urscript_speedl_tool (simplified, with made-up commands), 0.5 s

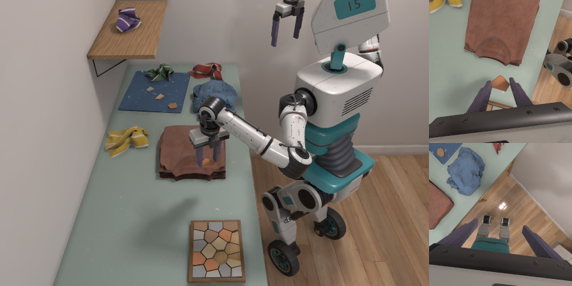R 321 685 1465, 0 100 0, 81 0 59, 128. L -24 882 887, -6 99 13, 91 0 42, 52. Base. Camera 1060, 0 67 74, 100 0 0

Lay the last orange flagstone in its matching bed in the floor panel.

right: speedl(in_tool([0.000, 0.000, 0.000, 0.00, 0.00, 0.00]), a=5)
right: rq_move(0)
left: speedl(in_tool([0.003, 0.000, 0.001, 0.00, 0.00, 0.00]), a=5)
left: rq_move(171)
set_base([-0.171, -0.018, 0.409])
